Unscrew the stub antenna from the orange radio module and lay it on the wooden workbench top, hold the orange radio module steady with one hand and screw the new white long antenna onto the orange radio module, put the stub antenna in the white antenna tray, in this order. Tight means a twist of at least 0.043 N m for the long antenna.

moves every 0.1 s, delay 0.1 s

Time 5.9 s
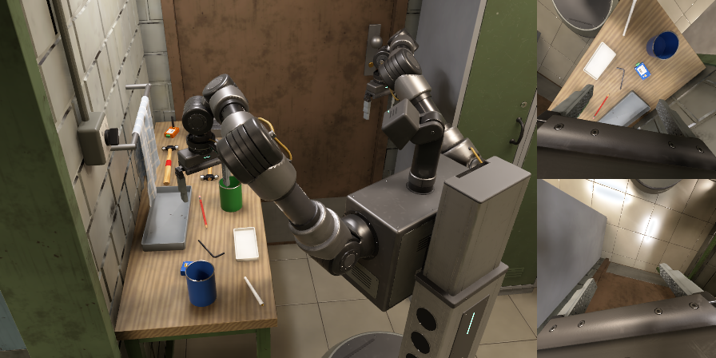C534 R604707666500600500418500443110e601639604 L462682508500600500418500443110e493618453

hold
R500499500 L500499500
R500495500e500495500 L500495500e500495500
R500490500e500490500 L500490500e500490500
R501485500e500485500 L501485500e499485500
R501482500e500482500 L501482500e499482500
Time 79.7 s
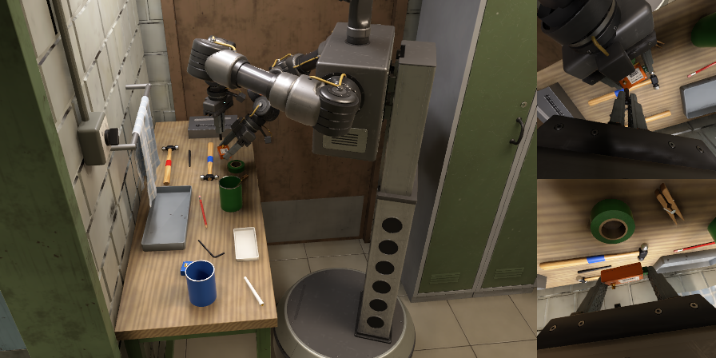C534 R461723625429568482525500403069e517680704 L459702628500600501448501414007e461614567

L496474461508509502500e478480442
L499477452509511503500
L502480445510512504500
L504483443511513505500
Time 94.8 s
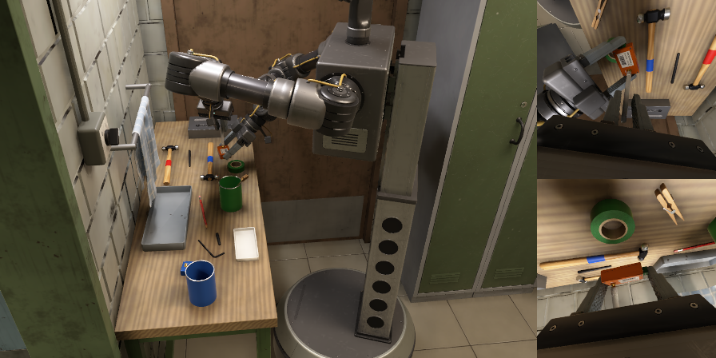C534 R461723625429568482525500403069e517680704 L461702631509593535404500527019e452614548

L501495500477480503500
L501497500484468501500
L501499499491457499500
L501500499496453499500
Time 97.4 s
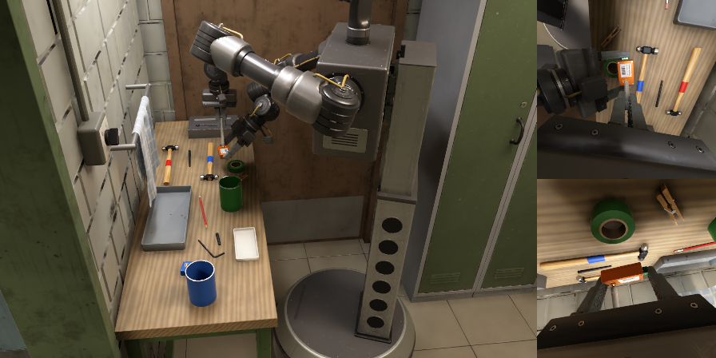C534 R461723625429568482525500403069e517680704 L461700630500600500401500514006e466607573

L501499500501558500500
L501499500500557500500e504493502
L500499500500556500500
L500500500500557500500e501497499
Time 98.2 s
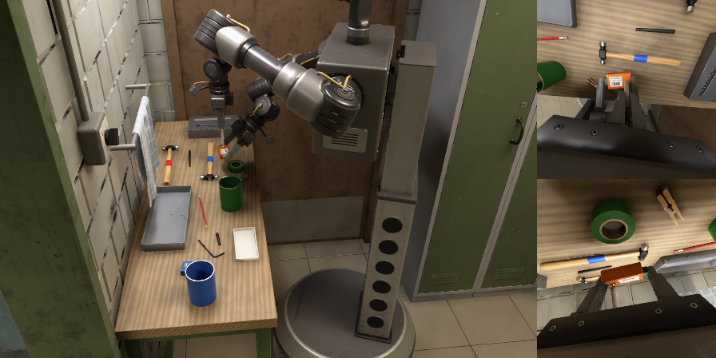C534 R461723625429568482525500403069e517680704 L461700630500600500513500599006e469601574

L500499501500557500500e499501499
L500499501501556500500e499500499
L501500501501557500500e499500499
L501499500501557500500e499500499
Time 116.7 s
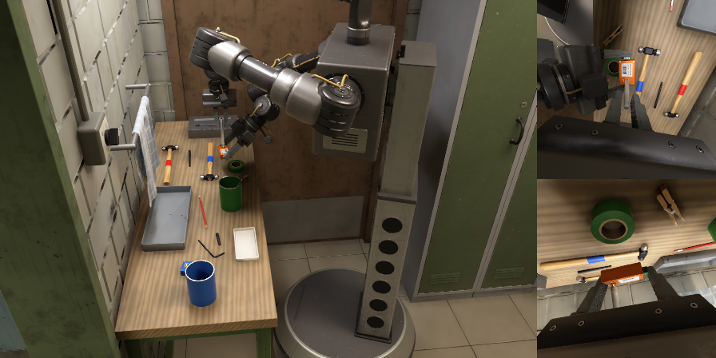C534 R461723625429568482525500403069e517680704 L461700630500600501402501479016e464611572

L500500500500458500500
L500500500500474499500
hold
hold
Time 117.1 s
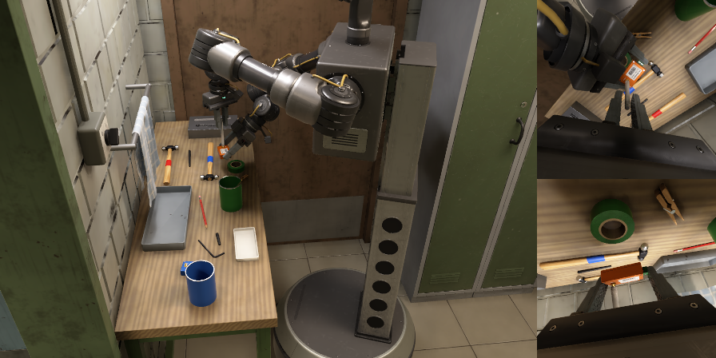C534 R461723625429568482525500403069e517680704 L461700630500600501424501435016e463612572

L501500500500500500484
hold
hold
L500499500
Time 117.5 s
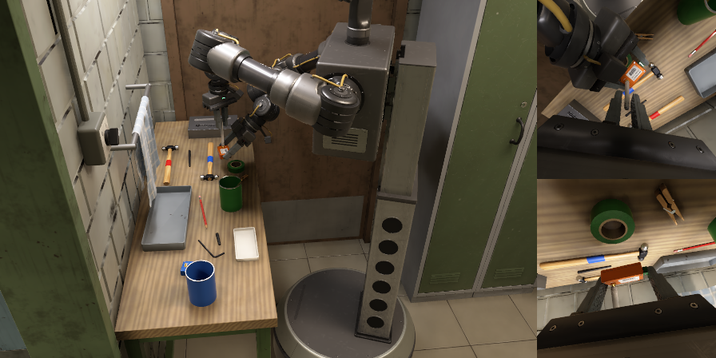C534 R461723625429568482525500403069e517680704 L461700630500600500424501435007e463612572

L500499500
hold
L500499500500503500500
L500499500500516500500
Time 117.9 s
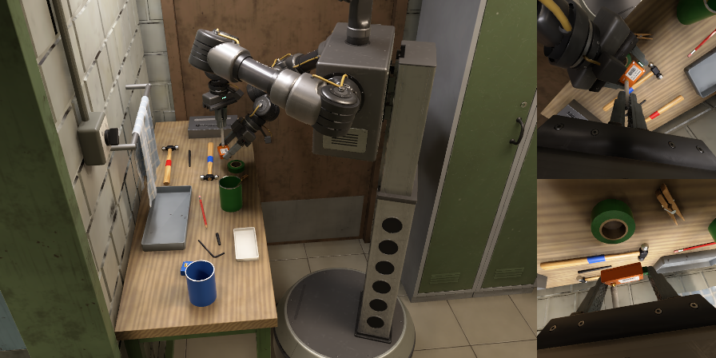C534 R461723625429568482525500403069e517680704 L461700630500600500423500436006e464612572

L500499500501531500500
L501499500501544500500e503487499
L501499500500552500500
L501499500500556500500
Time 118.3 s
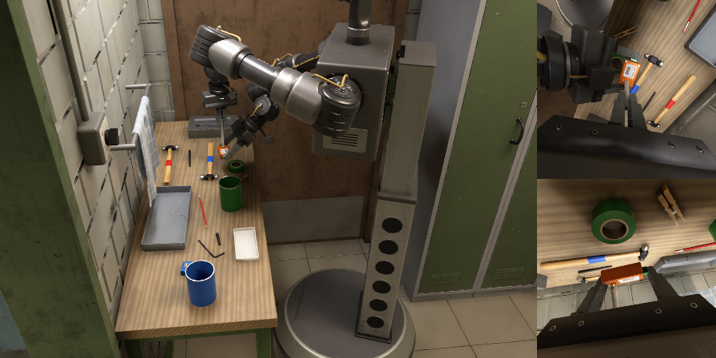C534 R461723625429568482525501403069e517680704 L461700630500600500403500475006e464610572

L501499501500557500500
L500499501501557500500e507484502
L500499500501557500500
L500499500501557500500e504491501
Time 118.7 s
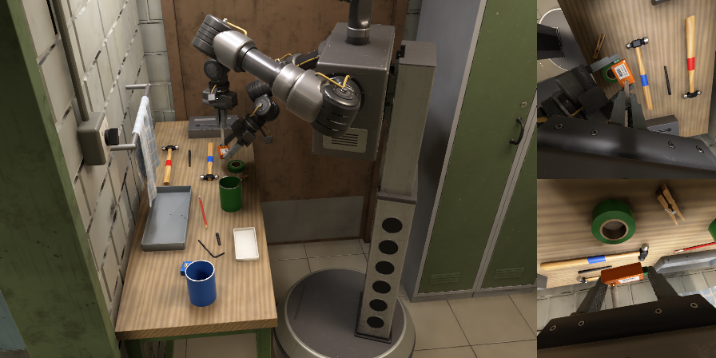C534 R461723625429568482525500403069e517680704 L461700630500600500413500550006e467604574

L501499500500557500500e501498500
L500499500500557500500
L500499500501557500500e499499499
L500499500501556500500e497502497
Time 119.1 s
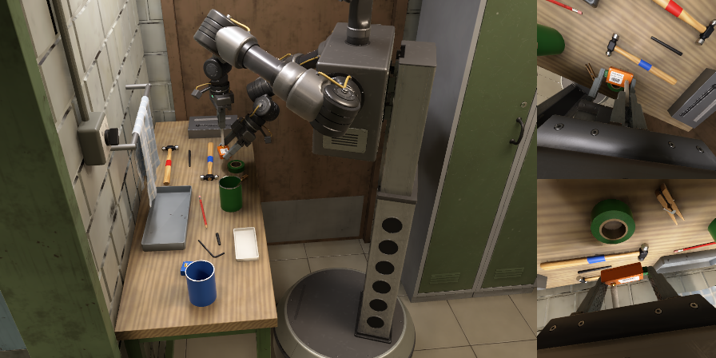C534 R461723625429568482525500403069e517680704 L461700630500600500485500599006e469601574

L501499500500556500500
L500499500500556500500e500499499
L500499500501558500500e499499499
L500499501501557500500e498501498
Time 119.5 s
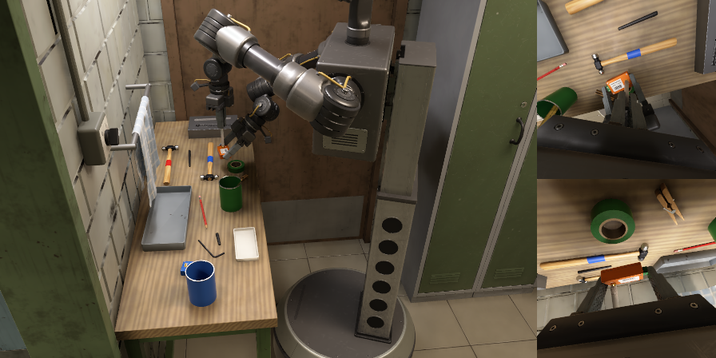C534 R461723625429568482525500403069e517680704 L461700630500600500550500587006e469601575

L500499500500556500500e498501497
L500499500500557500500
L500499500501557500500e499499498
L501499501501557500500e498501498
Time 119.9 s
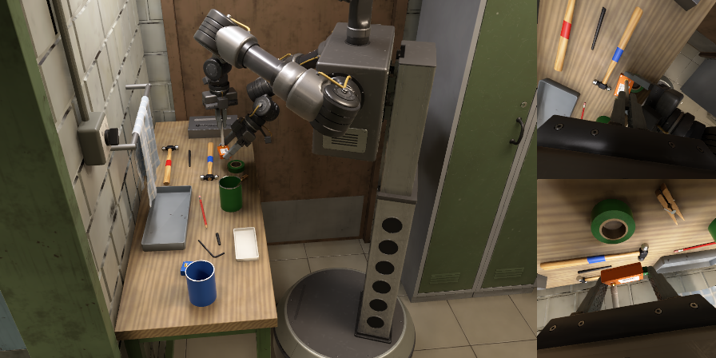C534 R461723625429568482525500403069e517680704 L461700630500600500596500526006e469601575

L501499501501557500500e498501498
L500499500501557499500e499500499
L500499500501557499500e498502499
L501498500501551500500
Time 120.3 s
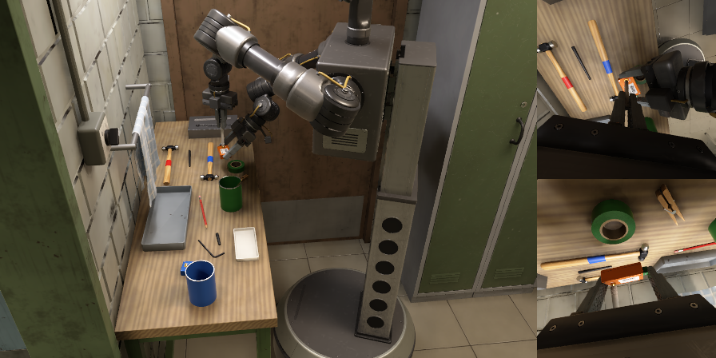C534 R461723625429568482525500403069e517680704 L461700630500600500587500451006e469601575

L501498500501542500500e499499499
L501499500500526499500
L501499501
hold
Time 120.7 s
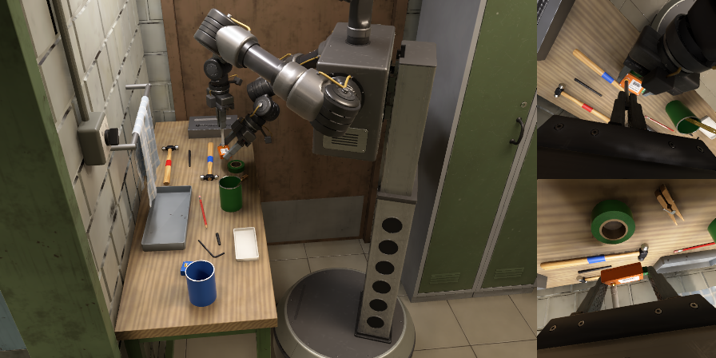C534 R461723625429568482525500403069e517680704 L461700630499600500553500415006e469601575

hold
L501499500501500499500
hold
hold
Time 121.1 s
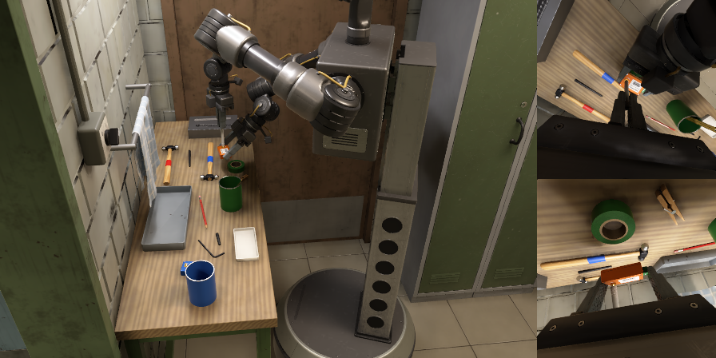C534 R461723625429568482525500403069e517680704 L461700630499600500553500415006e469601575

L500499500501500499514
L500499501501500499510
hold
L501498500
hold
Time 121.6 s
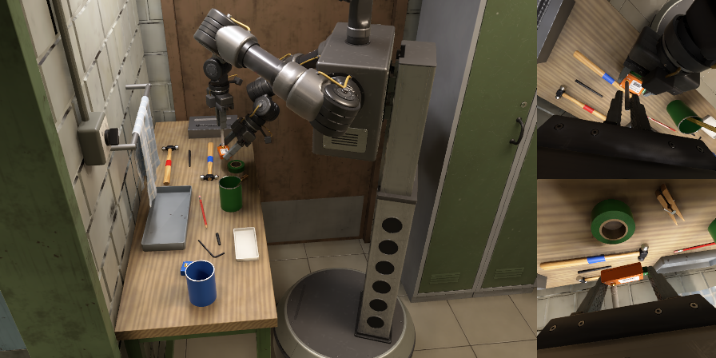C534 R461723625429568482525500403069e517680704 L461700631500600501553501415016e469601574

hold
L500500500500491500500
L500500500500477500500
L500500500500462500500
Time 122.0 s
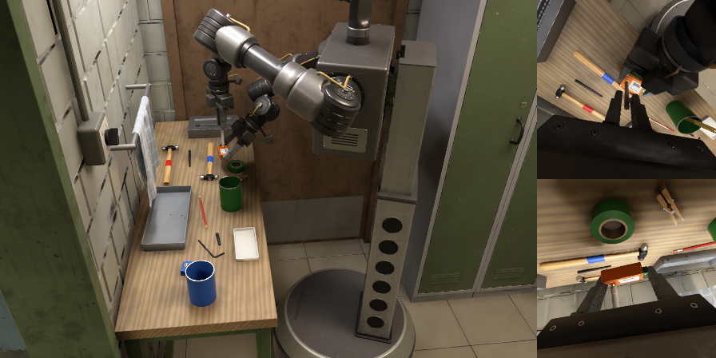C534 R461723625429568482525500403069e517680704 L461700630500600501559501420016e468602574

L500501499500452499500
L500500499500445499500
L500500500500443499500
L500500500499443500500
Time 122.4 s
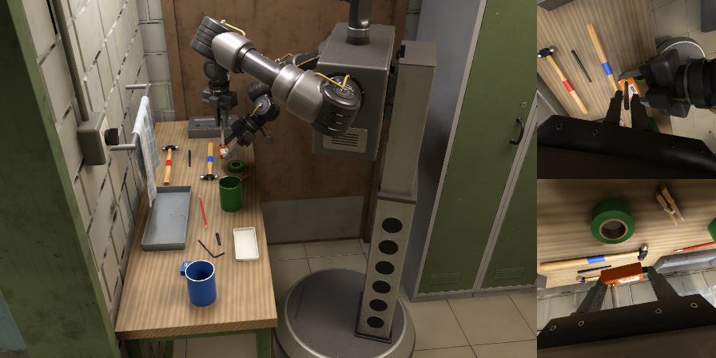C534 R461723625429568482525500403069e517680704 L461700630500600501593500464016e466606572

L500500500499443499500
L500500500500443500500e497510500
L500500500500443500500e498505499
L501500499500443500500e500500500
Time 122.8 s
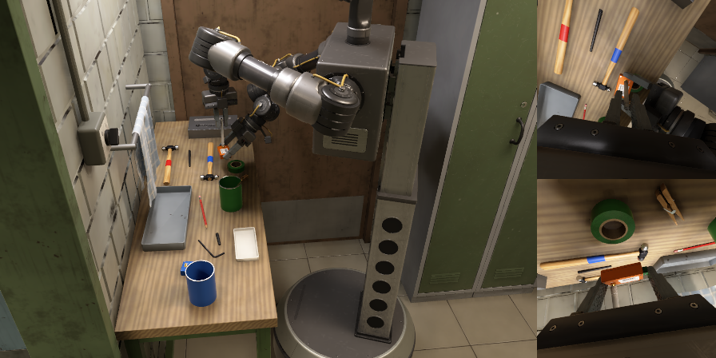C534 R461723625429568482525500403069e517680704 L461700630500600500591499541016e464611572

L501500499500443499500e500500500
L500500500500443499500e501498500
L500500500500443499500e501498501
L500499500500443500500e500501501
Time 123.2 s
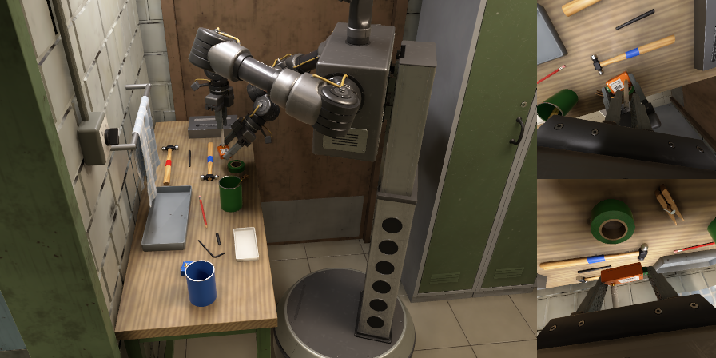C534 R461723625429568482525500403069e517680704 L461700630500600501536499593016e464611572

L501500500500444500500e499502500
L500500500500443500500e500502501
L500500499500443499500e501498501
L500500500500443499500e500500500
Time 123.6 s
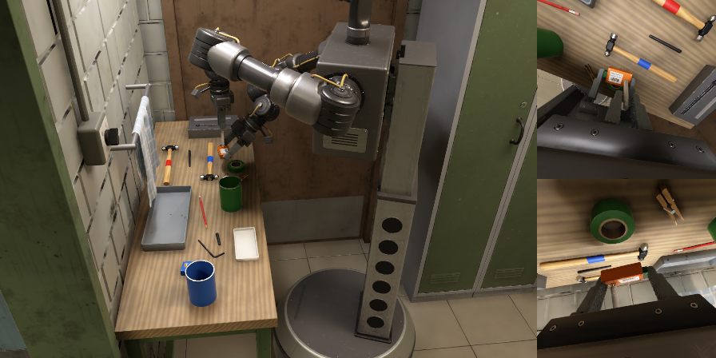C534 R461723625429568482525500403069e517680704 L461700630500600501459499591016e464611572

L500499500500443499500e500500500
L500500500500443499500e500500500
L500500499500443499500e501499502
L501500500500444500500e500501500
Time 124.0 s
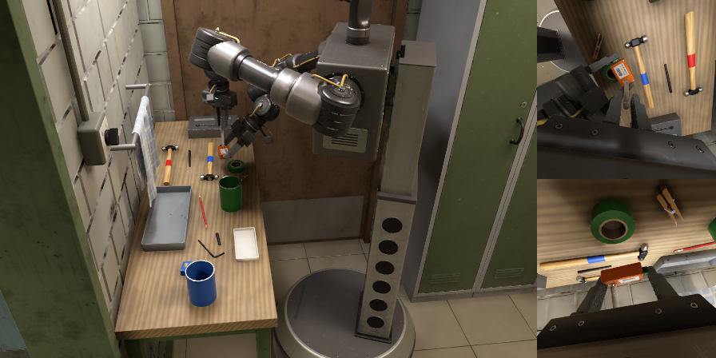C534 R461723625429568482525500403069e517680704 L461700630500600501404500527016e464611572

L501500500500443500500e500502501
L501500500500447499500e500500500
L500499499500453499500e500499500
L500499500500466499500
